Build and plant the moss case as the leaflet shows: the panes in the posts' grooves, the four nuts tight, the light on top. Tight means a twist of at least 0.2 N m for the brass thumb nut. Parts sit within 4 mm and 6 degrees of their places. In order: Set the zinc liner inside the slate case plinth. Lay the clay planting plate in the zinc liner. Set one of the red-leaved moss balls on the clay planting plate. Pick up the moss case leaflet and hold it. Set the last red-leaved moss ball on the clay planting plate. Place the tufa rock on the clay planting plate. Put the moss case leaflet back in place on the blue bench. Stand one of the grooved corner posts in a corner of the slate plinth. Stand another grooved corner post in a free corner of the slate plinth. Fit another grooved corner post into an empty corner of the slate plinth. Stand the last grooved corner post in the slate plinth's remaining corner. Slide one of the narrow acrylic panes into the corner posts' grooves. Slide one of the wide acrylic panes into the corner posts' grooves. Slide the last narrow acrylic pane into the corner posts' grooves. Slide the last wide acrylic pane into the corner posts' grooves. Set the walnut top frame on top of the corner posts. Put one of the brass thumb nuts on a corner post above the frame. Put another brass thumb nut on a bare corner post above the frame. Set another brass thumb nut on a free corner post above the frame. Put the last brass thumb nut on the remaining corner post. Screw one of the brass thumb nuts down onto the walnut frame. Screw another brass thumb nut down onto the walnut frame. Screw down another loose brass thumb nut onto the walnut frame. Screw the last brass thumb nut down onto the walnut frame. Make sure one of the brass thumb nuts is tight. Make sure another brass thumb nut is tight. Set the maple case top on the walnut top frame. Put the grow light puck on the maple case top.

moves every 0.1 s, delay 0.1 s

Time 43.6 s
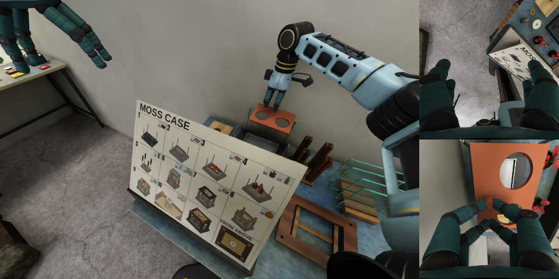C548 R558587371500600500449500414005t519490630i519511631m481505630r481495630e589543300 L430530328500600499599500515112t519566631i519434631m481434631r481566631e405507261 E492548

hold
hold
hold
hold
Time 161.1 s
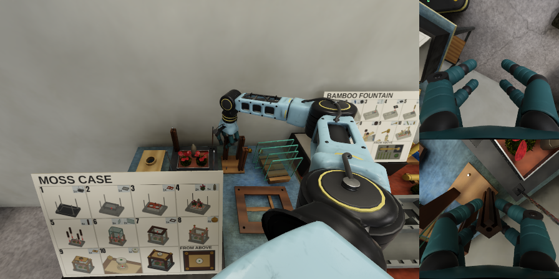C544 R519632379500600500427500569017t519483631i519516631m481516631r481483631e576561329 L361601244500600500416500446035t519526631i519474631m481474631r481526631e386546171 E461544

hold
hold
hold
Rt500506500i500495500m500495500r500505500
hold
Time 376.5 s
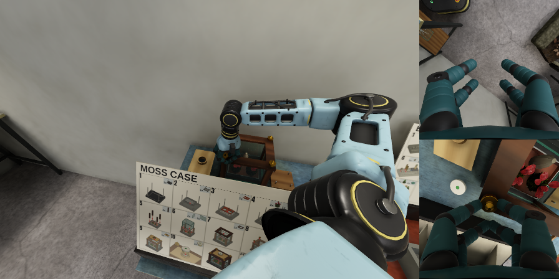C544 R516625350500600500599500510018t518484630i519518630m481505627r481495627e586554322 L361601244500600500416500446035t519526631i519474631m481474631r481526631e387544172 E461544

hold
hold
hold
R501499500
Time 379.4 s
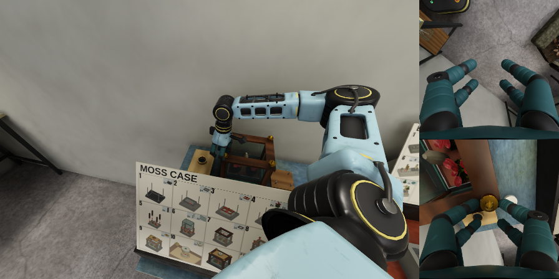C544 R511625357500600500463500407028t519478631i519522631m481521631r481479631e580551327 L361601244500600500416500446035t519526631i519474631m481474631r481526631e387544171 E461544

R503500486500420500500
R506500487500420500500
R509500488500420500500
R509499492501434500500
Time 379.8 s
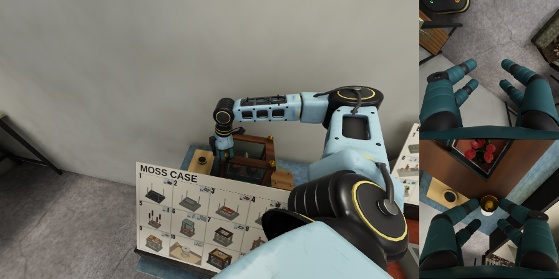C544 R512625352500600500549500413028t519478631i519522631m481521631r481478631e581551326 L361601244500600500416500446035t519526631i519474631m481474631r481526631e387544171 E461544

R506499495501458500500
R503499498500480500500
hold
hold
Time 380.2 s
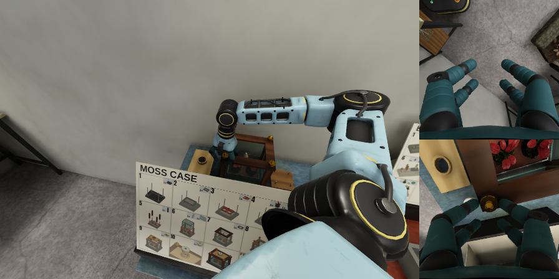C544 R513625351500600500589501454028t519478631i519522631m481521631r481478631e584553324 L361601244500600500416500446035t519526631i519474631m481474631r481526631e387544171 E461544

R501500499
hold
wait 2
R500499499500502500500t500505500i500495500m500496500r500504500
R500499499500504500500t500509500i500491500
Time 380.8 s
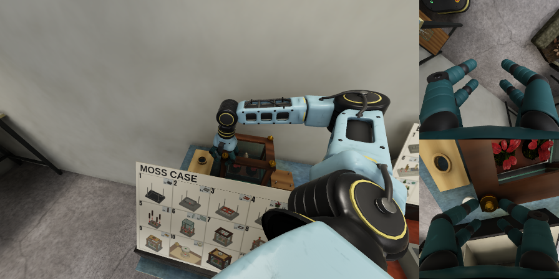C544 R514625351500600500590500456028t519478631i519522631m481521631r481478631e584553324 L361601244500600500416500446035t519526631i519474631m481474631r481526631e387544171 E461544

R499499500500508500500t500504500i500496500r500504500
R499500500500513500500t500498500i500502500m500496500r500504500
R498500501500521500500m500496500r500504500
R497500502500531500500r500504501e493495504
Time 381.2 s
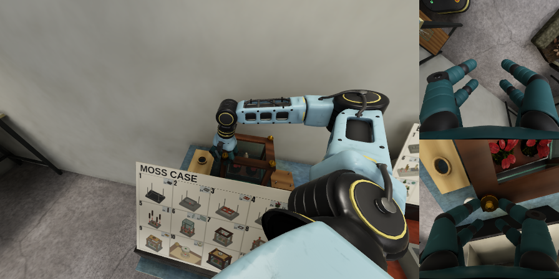C544 R513625351500600500586500449025t519480631i519521632m481517631r481483631e584553324 L361601244500600500416500446035t519526631i519474631m481474631r481526631e387544171 E461544

R495500505500546500500t500506498i500490497m500494498r500506498 Le499502502
R495500508500560500500t500516494i500475490m500481491r500519491
R496500510500570500500t500504500i500499500m500499500r500500501e492496505
R497499511500574500500t500506498i500488496m500493498r500508497e492495505
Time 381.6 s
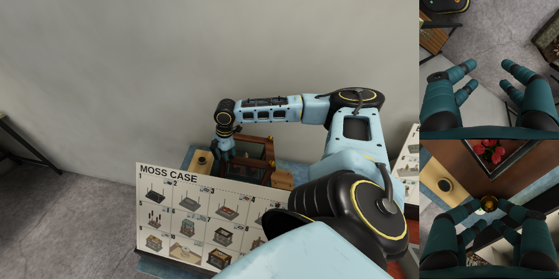C544 R512625352500600500555500417020t519482630i519518630m481509628r481491629e581552326 L361601244500600500416500446035t519526631i519474631m481474631r481526631e386545171 E461544

R500499512500576500500t500516494i500474488m500483491r500519490e494496504
R502499512500576500500t500524488i500463478m500472481r500530479e497497502
R505499511500576500500
R507499510500576500500t500524488i500463478m500473481r500528480
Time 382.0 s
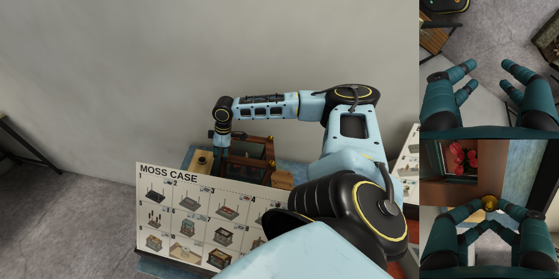C544 R511625356500600499475499403019t519483630i519518630m481506628r481495628e580551327 L361601244500600500416500446035t519526631i519474631m481474631r481526631e387545171 E461544

R510499508500576500500t500523489
R511499506501577500500
R512499503501577500500
R513499501500576500500e507501494
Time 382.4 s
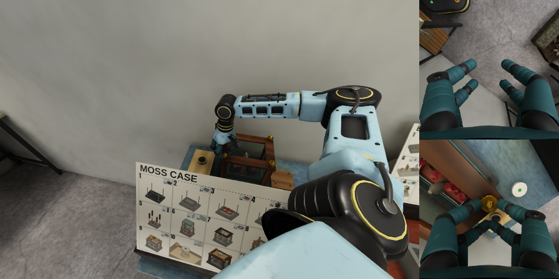C544 R514625359500600500410500455018t519483630i519518630m481506628r481496628e581551326 L361601244500600500416500446035t519526631i519474631m481474631r481526631e387545171 E461544

R513499498500576501500e509501493
R512499496500576500500
R511499493500576500500
R510499491499577500500
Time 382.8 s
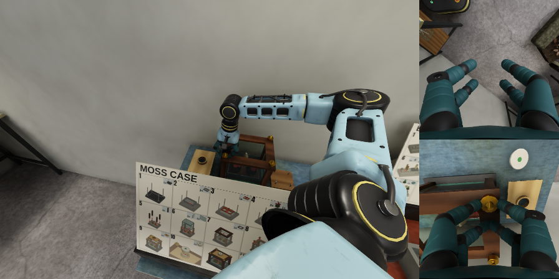C544 R518625359500600500408499538018t519483630i519518630m481506628r481496628e584552324 L361601244500600500416500446035t519526631i519474631m481474631r481526631e386545171 E461544

R508499490500577501500
R505499488500577501500
R503499487500576501500
R500499487499576500500
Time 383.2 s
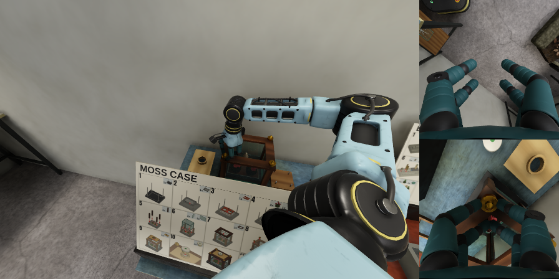C544 R520625356500600500469499595018t519483630i519518630m481506628r481496628e587554321 L361601244500600500416500446035t519526631i519474631m481474631r481526631e386545171 E461544

R498499488499576500500
R495499488499577500500
R493499490500577501500
R491499491500577501500e495495504 Le501500501
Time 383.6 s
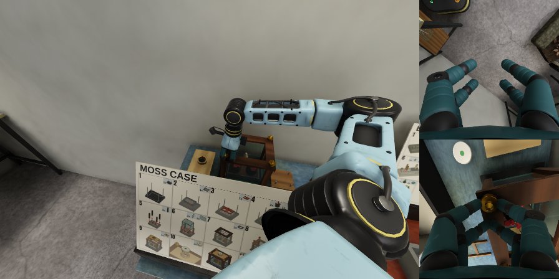C544 R520625352500600500551500586018t519483630i519518630m481506628r481496628e588555321 L361601244500600500416500446035t519526631i519474631m481474631r481526631e386545172 E461544

R490499494500576501500
R489499496500572501500
R492499498500553500500
hold
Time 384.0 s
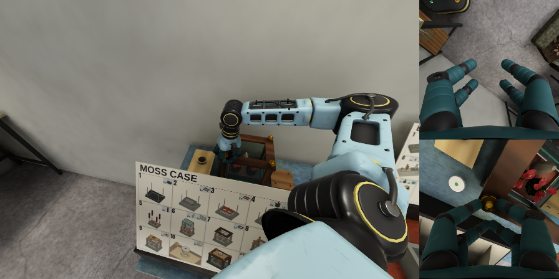C544 R517625350500600500598500519018t519483630i519518630m481506628r481496628e586553322 L361601244500600500416500446035t519526631i519474631m481474631r481526631e386545171 E461544

R499499500500512500500
hold
hold
hold
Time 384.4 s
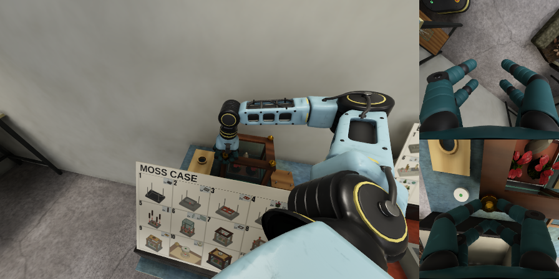C544 R515625350500600500600500493018t519483630i519518630m481506628r481496628e585553323 L361601244500600500416500446035t519526631i519474631m481474631r481526631e387545171 E461544

R502499499500494500500t500518492i500471485m500479487r500522486
R503499499500485500500t500506498i500489496m500492496r500508496
R507499500500465500500t500499500i500501500m500501500r500499500
R510498501500445500500t500497500i500503500m500503500r500497500
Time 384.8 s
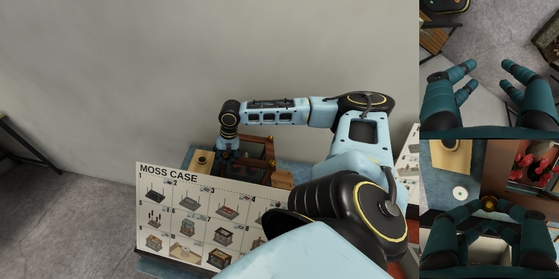C544 R516625350500600500600500502020t519482630i519518631m481506628r481495628e585553323 L361601244500600500416500446035t519526631i519474631m481474631r481526631e387545171 E461544

R512498504500430500500t500496500i500504500m500504500r500496500
R511498506500424500500
R510498508501422500500
R508498510501421500500i500499500m500505501r500495501
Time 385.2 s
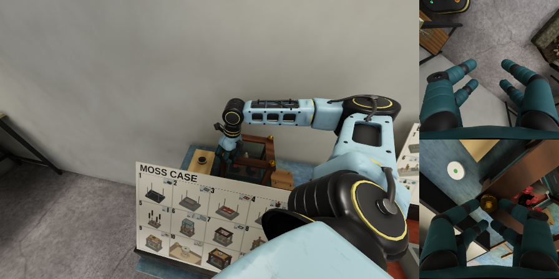C544 R519624352500600500572500570028t519478630i519522631m481510628r481491628e588554321 L361601244500600500416500446035t519526631i519474631m481474631r481526631e387545171 E461544

R505498511501420500500t500501501m500508502r500490502
R502498512500420500500i500499500m500509502r500490502e495496504
R499498512500420499500e493495505
R497498512500421499500m500504501r500495501e491494507
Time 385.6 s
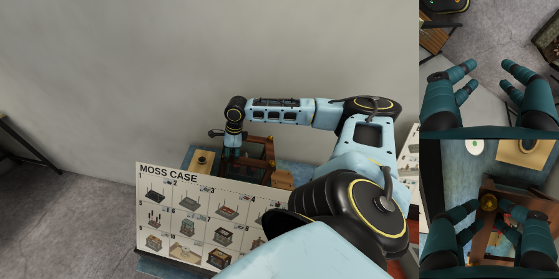C544 R520624355500600500491500600027t519479631i519521631m481518630r481482630e588555321 L361601244500600500416500446035t519526631i519474631m481474631r481526631e386545171 E461544

R494498510501421500500t500499500m500503501e490495507
R492498508500421500500e488494507
R490498506500420500500e488494509
R489497504501420500500e487494509
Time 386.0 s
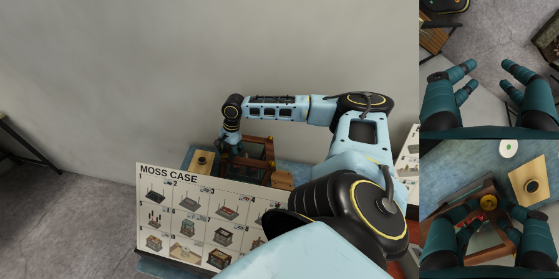C544 R518624359500600500417500556027t519478631i519522631m481521631r481479631e585553323 L361601244500600500416500446035t519526631i519474631m481474631r481526631e387545171 E461544

R488497501501420500500r500499500
R488497498501421500500m500501500
R489498495501421500500
R489498493500421500500
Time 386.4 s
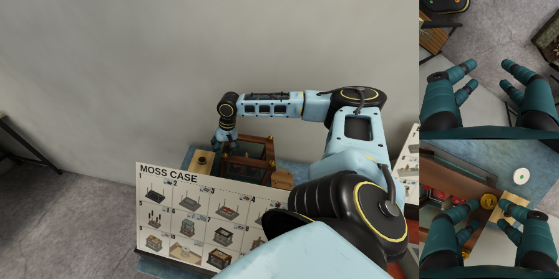C544 R514623359500600500405500470028t519478631i519522631m481521631r481478631e582551325 L361601244500600500416500446035t519526631i519474631m481474631r481526631e387545171 E461544

R491498490500421499500
R493498489500420499500e495498503
R496498487501420500500e499497500
R499498486501421500500
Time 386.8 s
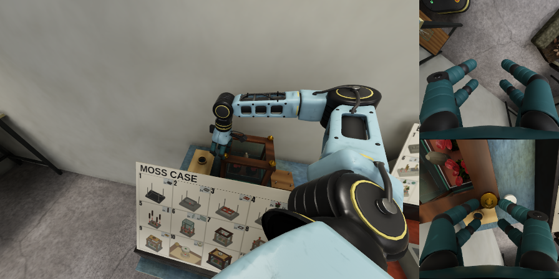C544 R511623357500600500463500407028t519478631i519522631m481522631r481478631e580551327 L361601244500600500416500446035t519526631i519474631m481474631r481526631e387545171 E461544

R502498486500421500500
R505498487500421500500
R507498489500421500500
R509498490500425500500
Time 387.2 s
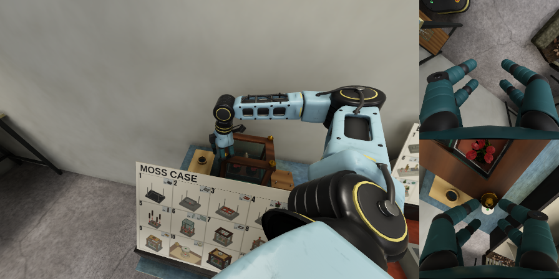C544 R512622353500600500549500413028t519478631i519522631m481522631r481478631e582551326 L361601244500600500416500446035t519526631i519474631m481474631r481526631e387545171 E461544

R508498493500445500500
R505499496500469500500
hold
hold
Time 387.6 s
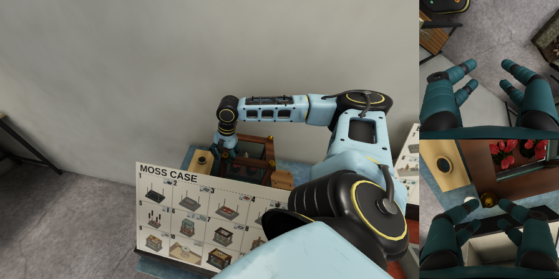C544 R514622351500600500589500454028t519478631i519522631m481522631r481478631e584552324 L361601244500600500416500446035t519526631i519474631m481474631r481526631e386545171 E461544

hold
hold
R501499499500502500500t500505500i500496500m500496500r500504500
R500499499500504500500
R499499499500508500500t500505500i500496500m500496500r500504500
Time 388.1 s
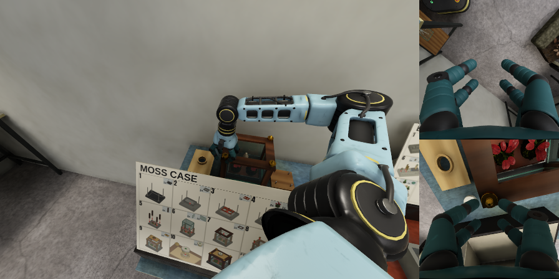C544 R514622351500600500589500455026t519479631i519521631m481521631r481479631e584552324 L361601244500600500416500446035t519526631i519474631m481474631r481526631e387545171 E461544

R498500500500513500500t500505500i500496500m500496500r500504500
R498501501500521500500t500505500i500496500m500496500r500504500e495495502
R497502503500531500500t500505500i500496500m500496500r500504500
R496504505500547500500t500505500i500496500m500496500r500504500
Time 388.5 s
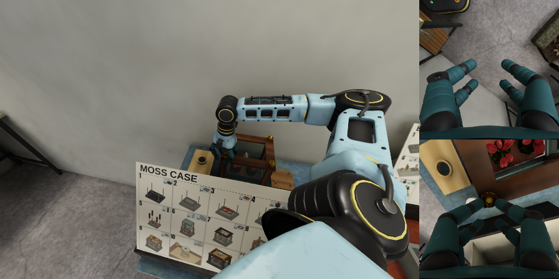C544 R513622351500600500583500444014t519486631i519516631m481516631r481484631e584552324 L361601244500600500416500446035t519526631i519474631m481474631r481526631e387545171 E461544

R495506508500562500500t500505500i500496500m500496500r500504500
R496509510500572500500t500499500i500501500m500496500r500504500
R498511511500577500500t500499500m500496500r500504500
R501512512499578501500m500496500r500504500e493498504
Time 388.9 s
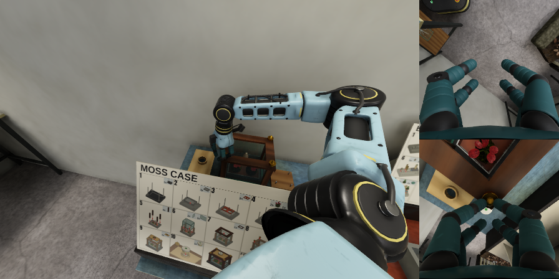C544 R511622354500600501536501407009t519489631i519514631m481512631r481488631e581551326 L361601244500600500416500446035t519526631i519474631m481474631r481526631e387545172 E461544

R504512512499579501500m500496500r500504500
R507511511499579502500t500499500i500502501m500496500r500504500
R509511510499579502500i500503501m500496500r500504500
R511511508499579502500t500508497i500489496m500488494r500513494
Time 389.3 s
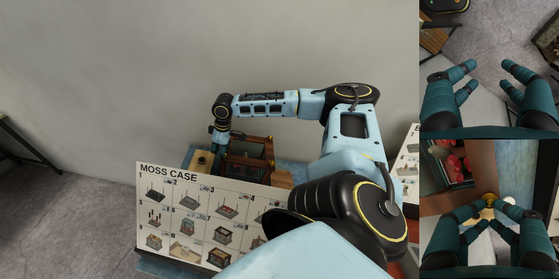C544 R511623358501600501451501413009t518488630i519513630m481508631r481493631e579550328 L361601245500600500416500446035t519526631i519474631m481474631r481526631e386545173 E461544

R513511506500580502500t500517493i500476488m500475484r500525484
R514511503500580501500t500524487i500467479m500467474r500533474e508504494
R514511500500580501500m500468475e510503493
R514511497500579501500e511503492
